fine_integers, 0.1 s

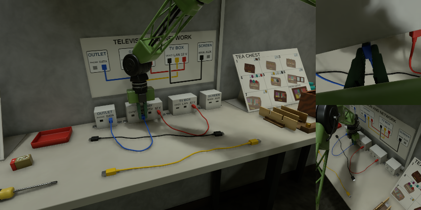R 1021 21 32, 0 0 -100, -64 -77 0, 15. Base. Camera 549 554 361, 55 -76 -35, -82 -57 -6
102079,2113,3247,29536,-10699,-15,1465,0,0,0

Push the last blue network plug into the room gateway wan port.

102475,1742,3250,29532,-10712,-20,0,-1,3,2
